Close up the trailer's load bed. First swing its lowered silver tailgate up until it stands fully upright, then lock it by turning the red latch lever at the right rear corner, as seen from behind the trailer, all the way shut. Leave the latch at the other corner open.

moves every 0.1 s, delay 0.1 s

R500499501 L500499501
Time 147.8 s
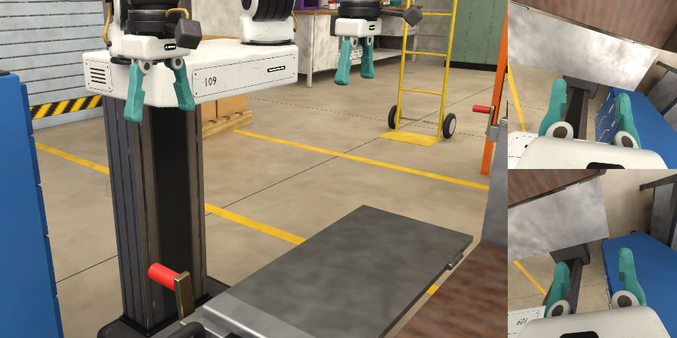C520 R472540408500600500437500422072e456440468 L543538463500600500437500422072e519445526

R500501501 L500502501
R500507501e500508500 L500508501e500508500
R500516502e500517501 L500515502e500517501
R500523502e500523500 L500523502e500523500
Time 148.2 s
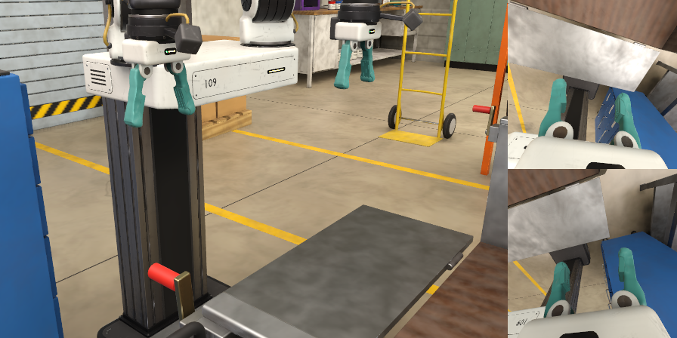C520 R472543408500600500437500422072e456440468 L543541463500600500437500422072e519446525

R500527501e501523497 L500527501e501524498
R500524501e501522498 L500524501e501523498
R500521501e500522500 L500522501e500522500
R499519501e499521501 L499520502e499521501
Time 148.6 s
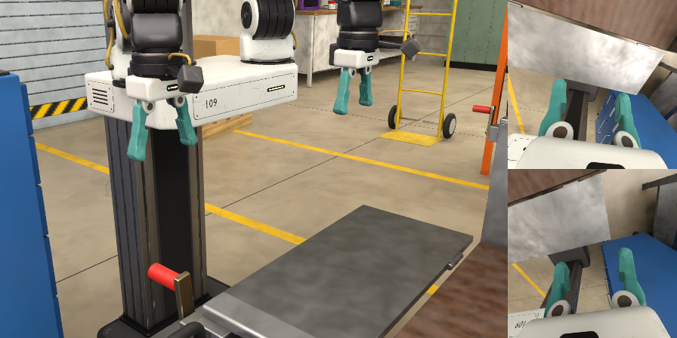C520 R472553408500600500437500422072e457450467 L543551463500600500437500422072e520456525

R499520501e500522500 L499521502e500521500
R500521501e500522500 L500521501e500522500
R500518501e499522502 L500518501e500522501
R500510501e499517505 L500510501e499516503
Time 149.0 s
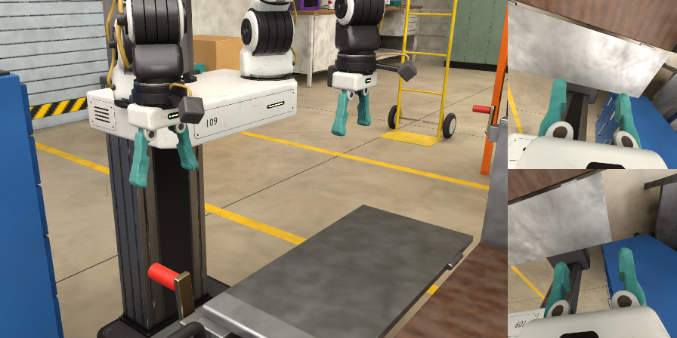C520 R472563408500600500437500422072e456462467 L543561463500600500437500422072e519467525

hold
hold
hold
hold
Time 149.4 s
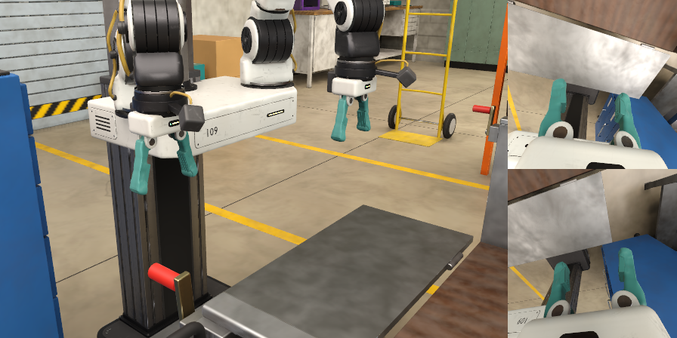C520 R472564408500600500437500422072e456463468 L543562463500600500437500422072e519469526

hold
R499501497497500499500 L507502508498498501500
R499502492494501499500 L515505516497495503500
R499503487490501498500 L524508525495492504500
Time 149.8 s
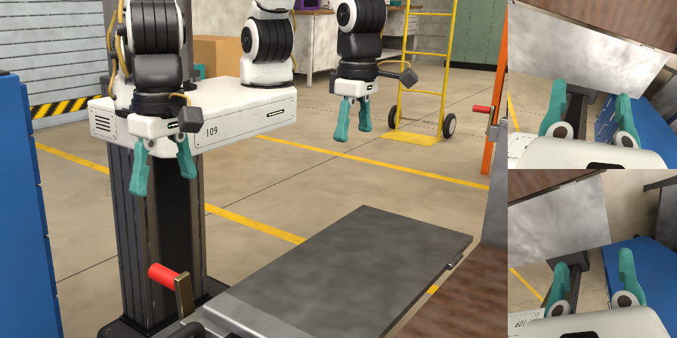C520 R471565406501600496436498423072e456464468 L546563466498600498439497421072e520468527

R499504482487501497500 L531511532494490505500
R499505479484501497500 L535514537493489506500
R499506478482501496500 L536515539493487506500
R499505479481501496500 L535516540493487506500
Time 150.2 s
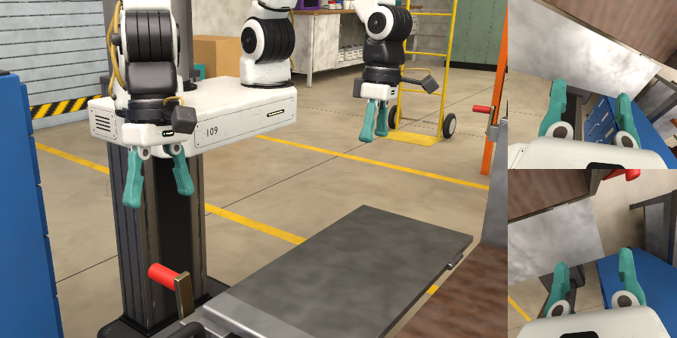C520 R471567399505598479435487425072e456464467 L557568478492599489451487414072e524467532

R499504480481501497500 L533517541493487505500
R499503481481501497500 L531518542493487505500
R499503482481500498500 L530519542493487504500
R498502483481500499500 L528522544492487504500
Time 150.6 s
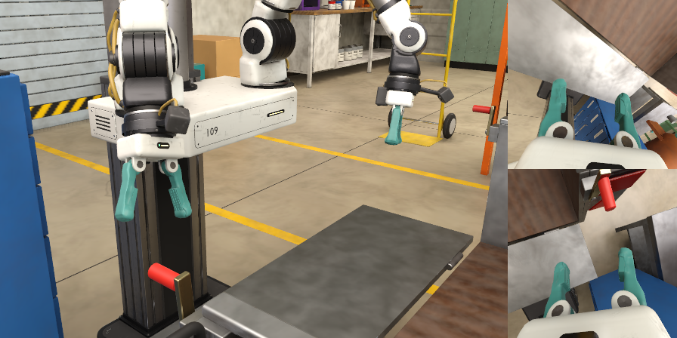C520 R471569390509589455433472431072e456464465 L571575495488597477470474408072e531468536

R499502484481500499500 L525523544492487504500
R499502486481499499500 L520525545492486503500
R498501487481499500500 L516526545492486503500
R497500489481499500500 L511528546492486502500
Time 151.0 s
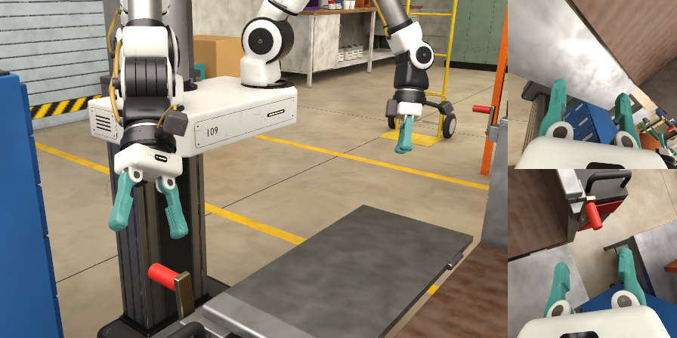C520 R471570383510572431433454441072e459467460 L581587515488592462492461408072e545474545

R498499490481498500500 L506530546491487502500
R498499492481497499500 L499532545491487502500
R497499493481496497500 L494532544491487501500
R497499494483496495500 L488533542491486501500
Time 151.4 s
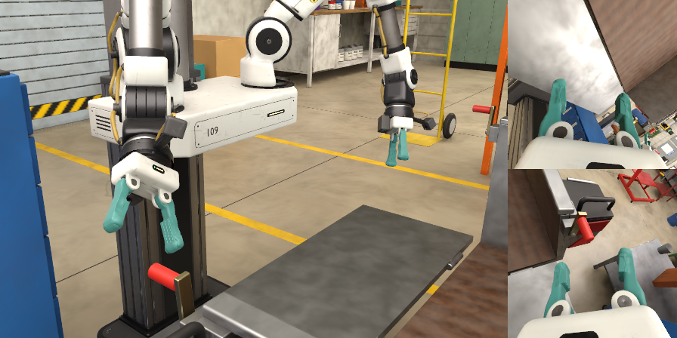C520 R470570379513554417435442451072e461469454 L582599532493587450508451413072e554480556

R497498496484495492500 L483533540490486501500
R498498497487493489500 L479533539489486500500e511534549
R498498498490492487500 L476532538489487500500e505538550
R498498499494492485500 L473532536489487500500e499540550
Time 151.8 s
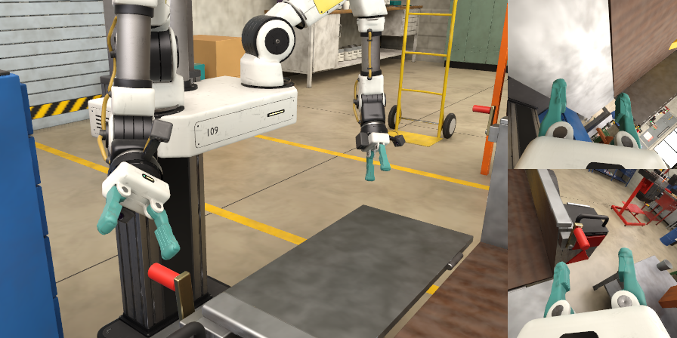C520 R470570377528533410430442458072e459477443 L573614550505577436526437427072e561497581

R497498501497492484500 L471532534489487500500e488544556
R497498502500492484500 L469532532489487500500e475546560
R497498501503491484500 L468533530488487500500e461549561
R497499501505491485500 L467534528488487500500e453552553
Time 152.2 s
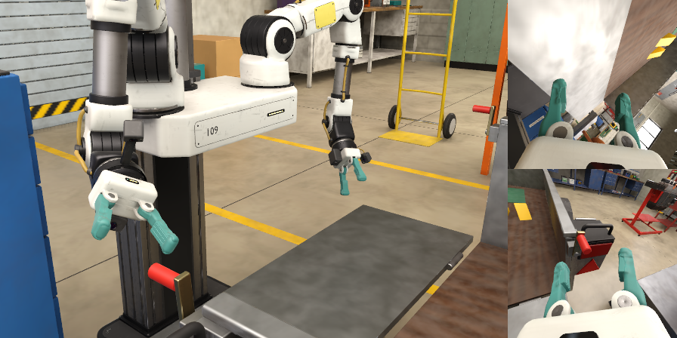C520 R469569378542525413424457451072e455479439 L563626561516567427537428442072e556511598

R497499501507491486500 L467535526488488500500e450553542
R496499501510490488500 L469538521491490500500e449553530
R496499501511489490500 L472543515493493500500e457551517
R496500500512490492500 L482546503497496500500
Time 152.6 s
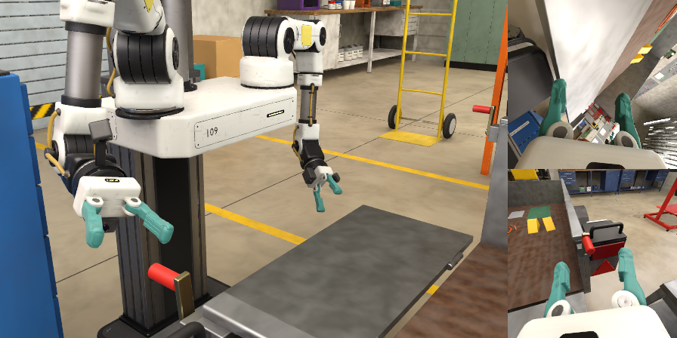C520 R468569378558525422425478437072e450481438 L550642571528554421544419461072e536533616

R496501499512490493500 L493545492
R496500498511492496500 L504536484
R496501498509493498500 L510526480
R497500498507494499500 L511517482
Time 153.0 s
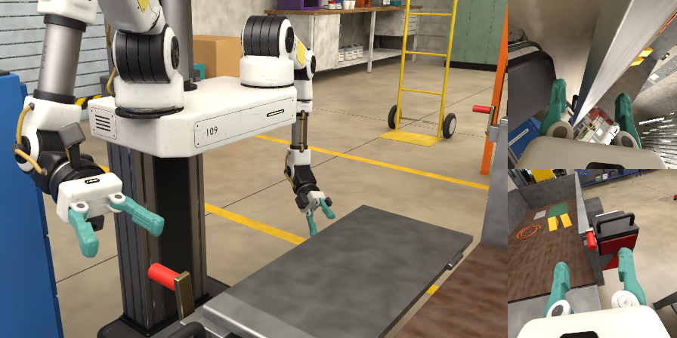C520 R466569378570532436434496425072e447481438 L548660566530552420545418464072e530554613

R497500498505496499500 L509509486
L505504492
hold
hold
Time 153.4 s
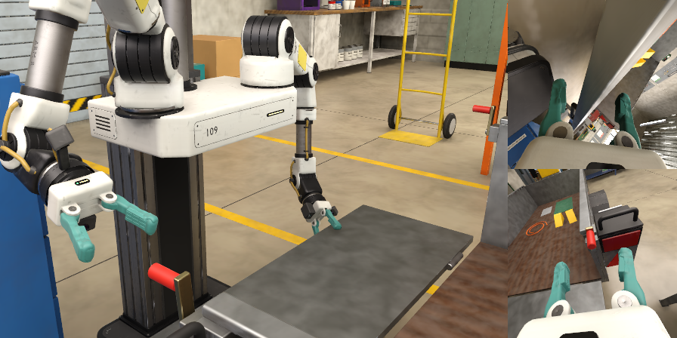C520 R465569377573534440436500423072e446481438 L551662562530553421545419463072e531557612

hold
R500500500500500500486 L500500500500500500460
L500500500500500500460
L500500500500500500460
hold
L500499500500500500460
L500499500500500500460
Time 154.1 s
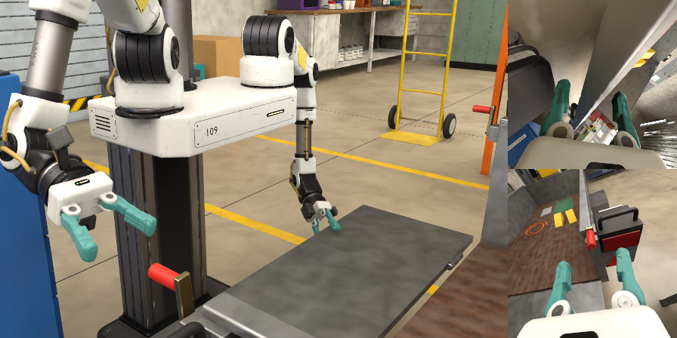C520 R465569377572534440436500423058e446481438 L551662562530553421545419463039e531557612

L499501501501500501490
L499501501501500501490
L499501501501500501490
hold
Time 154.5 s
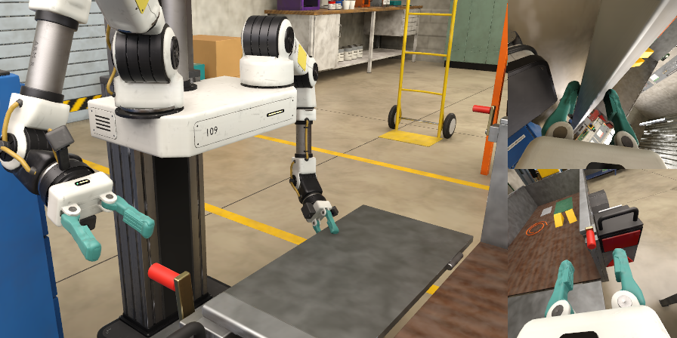C520 R465569377572534440436500423058e446481437 L551662562531552420544418464036e531557612

L499497501
L500488501503500504500
L501474500504500505500
L503460499504500506500
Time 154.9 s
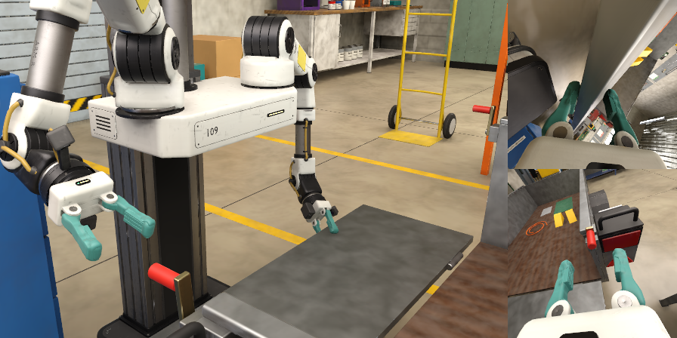C520 R465569377572534440436500423058e446481438 L551660562531552421544418463034e531553614

R499500500 L506446498504500506490
L510440495504500506490
L514445490504500506470
L518442489503500505500
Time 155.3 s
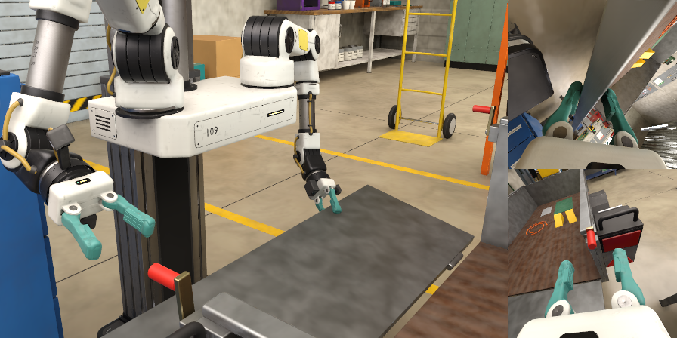C520 R465569377572534440436500423058e446481438 L553640560527559424550424458027e534531617

L522442486503500505500
L525446484504500506500
L528449481504500506500
L531452479503500505500
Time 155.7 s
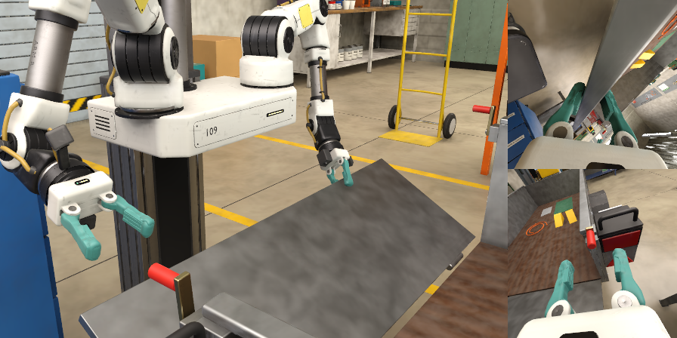C520 R465569377572534440436500423058e446481438 L559621555523564427554429455020e537513614

L534454476503500504500
L537456474503499504500
L539460472503499504500
L542464470503499503500
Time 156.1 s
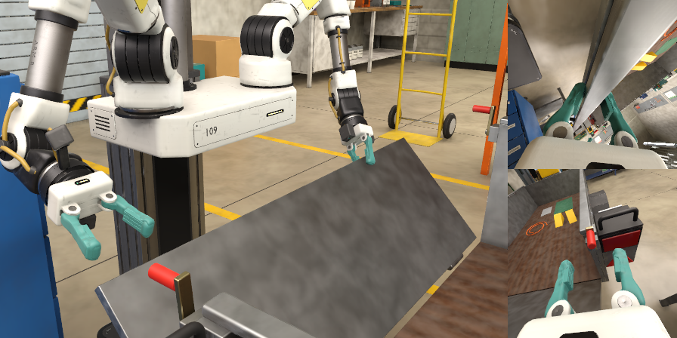C520 R465569377572534440436500423058e446481438 L572601545517571431561438450019e545489594

L543468469502500502500
L546471467502501502500
L547475465502501501500
L549478464502501501500
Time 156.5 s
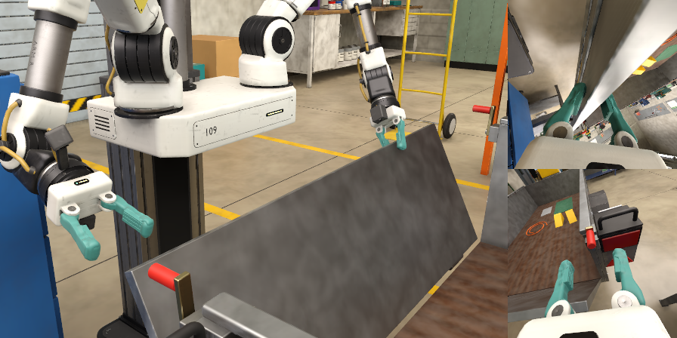C520 R465569377572534440436500423058e446481438 L587589533511576436566446448019e549480576

R505501498 L547483464502501501500
R510503493 L543488468501501500500
R516506488 L538492472500501498500
R522508483 L534495475499501497500
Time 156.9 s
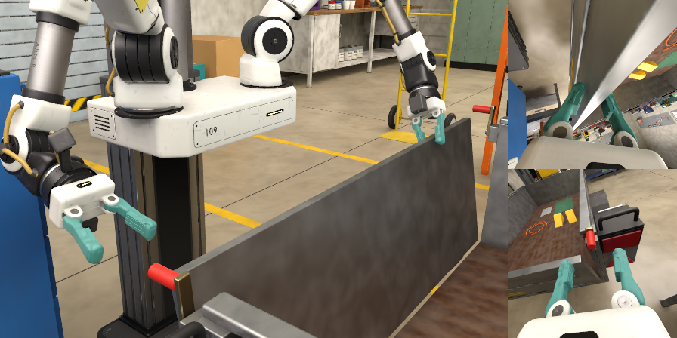C520 R467570375573534440436500423058e448482436 L603583520505580440570454445022e554481563

R524509482 L527498481499501497500
R523509483 L521499485
R519507486 L515500491498501496500
R515505490 L509500495
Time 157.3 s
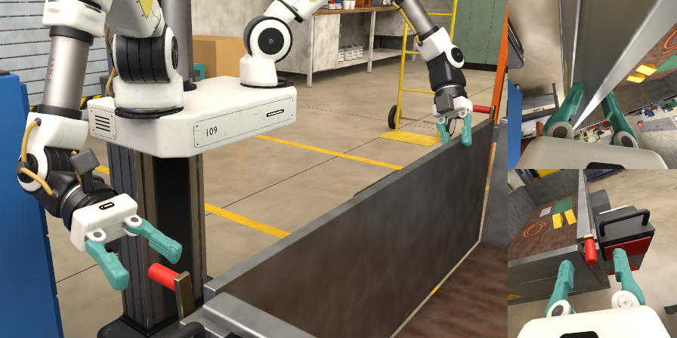C520 R477574368573534441437500423058e451487432 L611582513504581442571457444024e557483558

R509503494
hold
R502499500
hold
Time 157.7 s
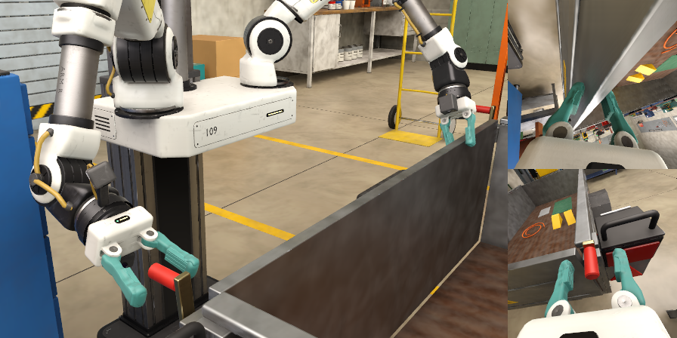C520 R480576366573534440437500423058e452488431 L611582513504581442571457444024e557483558

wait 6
R501499500500500500460
R501499500500500500460
R501499501500500500460
hold
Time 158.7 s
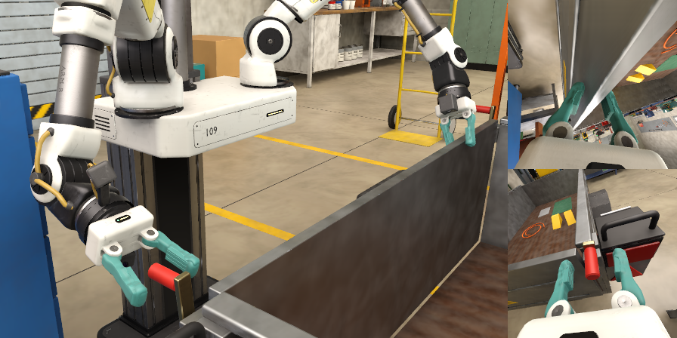C520 R480576366573534440436500423057e452488431 L611582513504581442571457444024e557483558

R501499500500500500460
R501499500500500500474
hold
hold
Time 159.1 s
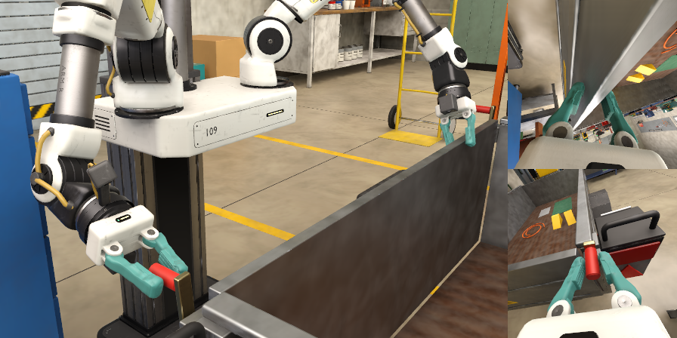C520 R480575366573534440436500423017e452488431 L611582513504581442571457444024e557483558

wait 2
R501499501499500501500
R501499502496500503500
R503499503493500506500
R504499504491500508500
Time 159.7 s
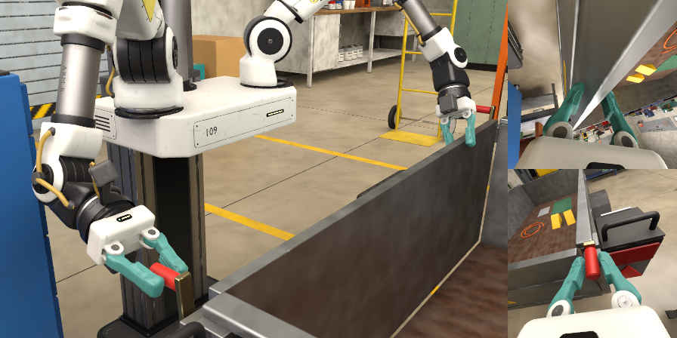C520 R480575366572534440436497423017e452488431 L611582513504581442571457444024e557483558

R505500506489500510500
R505500507487499512500
R506501507486499512500
R506501507486499512500
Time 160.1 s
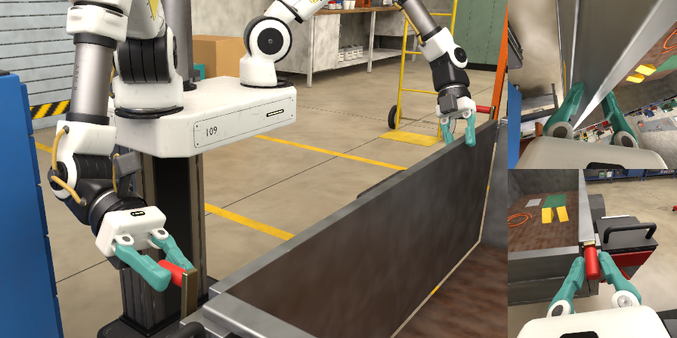C520 R481575368567533434438476425017e455486433 L611582513504581442571457444024e557483558

R506502507486499512500
R506503507487499512500
R506504508486499512500
R506505507487499512500
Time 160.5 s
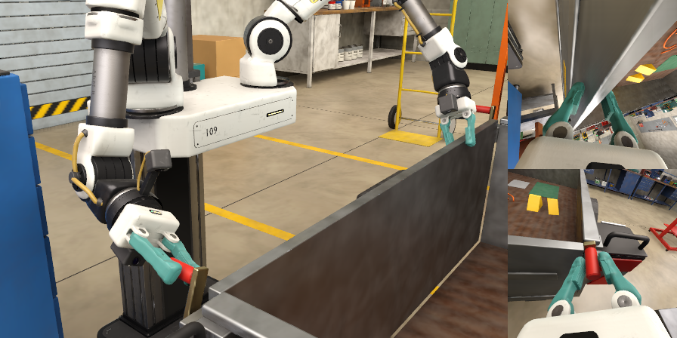C520 R483576370561528426446447435017e460487433 L611582513504581442571457444024e557483558

R506505507487499512500
R506506507487499512500
R506507507487499512500
R505508506487499512500
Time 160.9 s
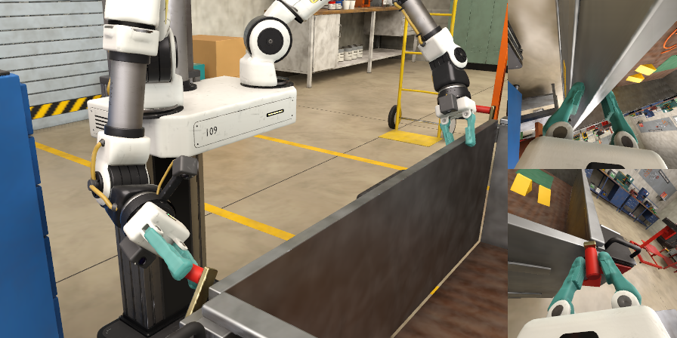C520 R485577372557523421455428447017e464490432 L611582513504581442571457444024e557483558

R505508506488500512500
R504509505487500512500
R504509505487499512500
R504509504487499512500
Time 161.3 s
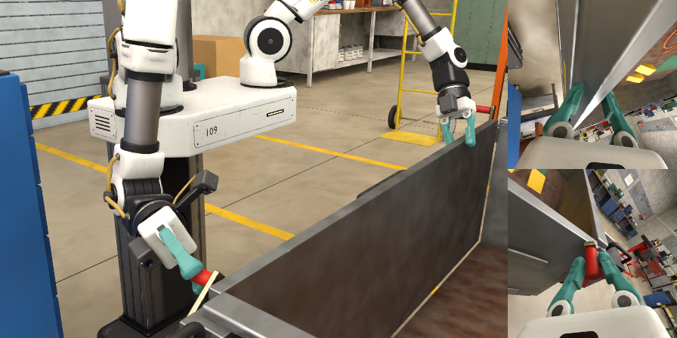C520 R487580374553514416472410467017e470496429 L611582513504581442571457444024e557483558

R503510503488500512500
R503510503488500511500
R502510502487500512500
R502510502487500512500
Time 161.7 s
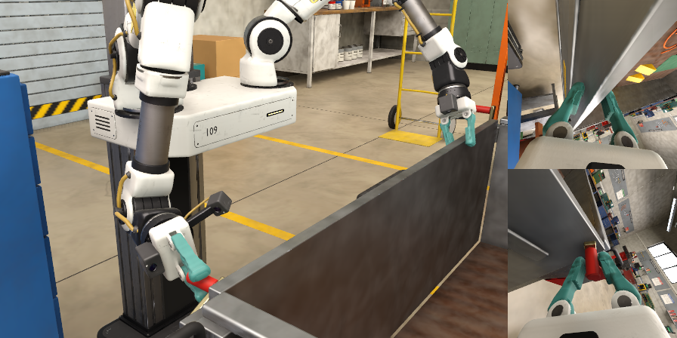C520 R488583376551505414488402487017e475504427 L611582513504581442571457444024e557483558

R501510501488500512500
R501511500487500512500
R500510500488500511500e505520496
R500510499489500510500e502518496
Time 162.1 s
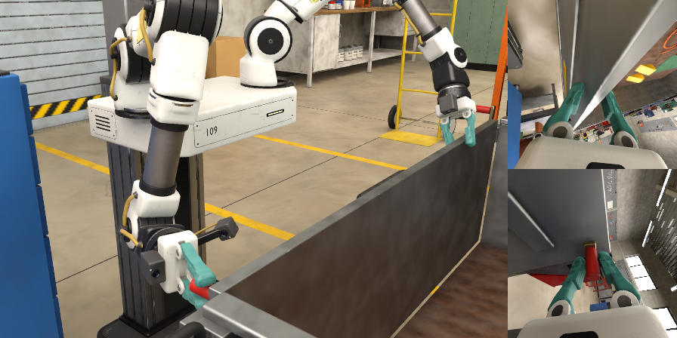C520 R488586376551496414506401508017e479513426 L611582513504581442571457444024e557483558

R499508499491500508500e504515498
R499507498494500507500e503512499
R499508498496500506500e502509499
Re501507499
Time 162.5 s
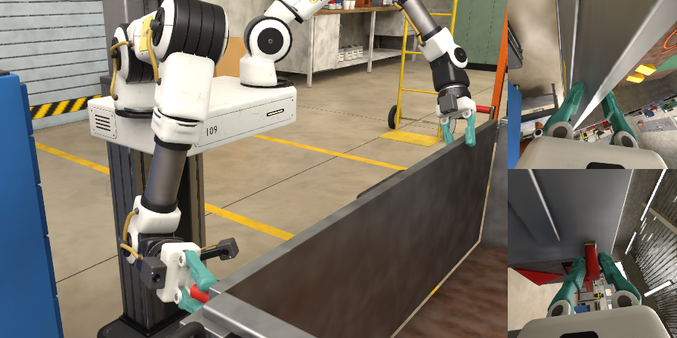C520 R488587376552490415514403521017e480516425 L611582513504581442571457444024e558483558

hold
hold
hold
R499507499502501501540 L506505497498501496540
R499507499502501501540 L505505497498501496540
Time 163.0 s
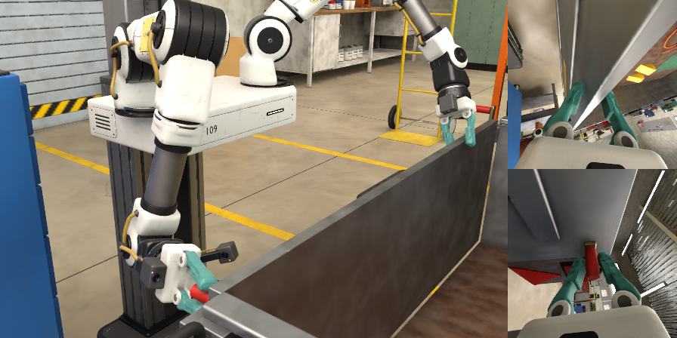C520 R488587376552488416516404523017e480517425 L611582513504581442571457444024e558483558

R500506499502500502540 L505504498498501496540
R500503500501500501540 L502502498497501497540
R499497501500500500533 L498497501498501498521
R498496503 L497495503
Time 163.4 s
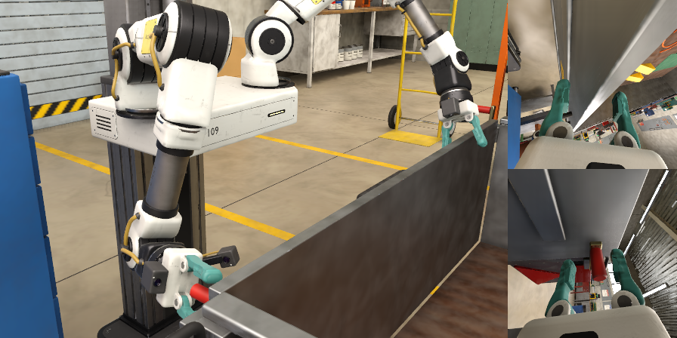C520 R489589375552490415518404522057e480517425 L613584512505580441569454444064e558484559

R496498506 L498491507
R493500511 L499485511
R489502518 L498477517
R486503524 L497470522
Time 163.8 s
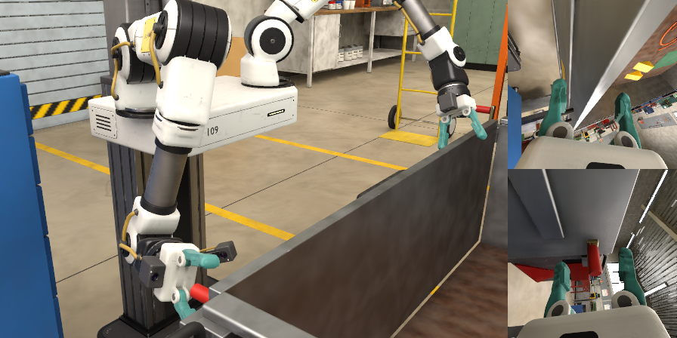C520 R487588378552490415518404522072e480517425 L612580515506580440568453444072e556482561

R483503527e486506493 L497465526
R483504528500500500500e452501483 L496464527
R485502523e437498482 L497469523
R489499516e448500489 L497477517
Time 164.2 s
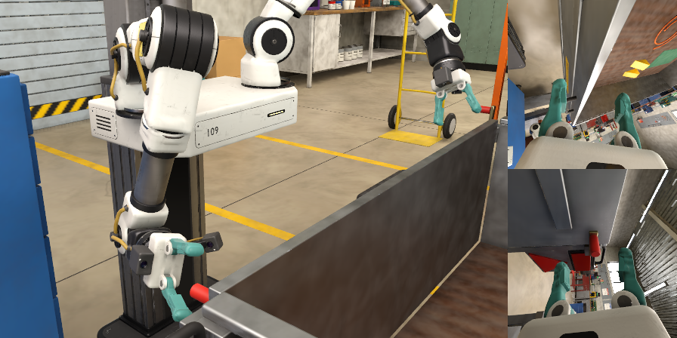C520 R481590389551492415518404521072e472519422 L611567524506580440568453444072e548475562

R495499509e474502496 L499488509
Re491502499 L500496503
hold
hold
